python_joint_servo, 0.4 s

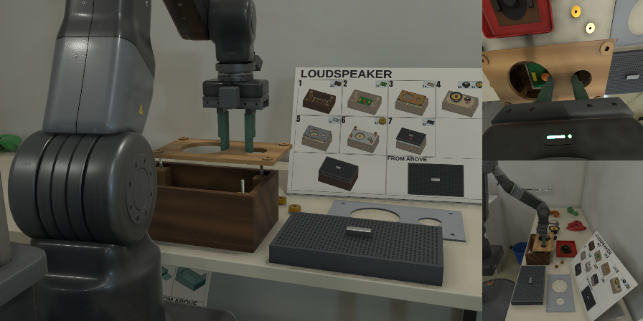R joints -7 29 94 0 57 8, 507 -8 152, 0 0 -100, -1 -100 0, 36. Torso joints 411. Base. Camera -392 -328 381, 91 32 -26, 32 -95 -1
arm.servo_j([-0.131, 0.506, 1.635, -0.005, 1.000, 0.140])
arm.gripper.move(0.036)
torso.move(0.411)
base.move(0.000, 0.000, 0.000)

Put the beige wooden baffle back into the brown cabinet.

arm.servo_j([-0.186, 0.492, 1.656, 0.002, 0.994, 0.190])
arm.gripper.move(0.000)
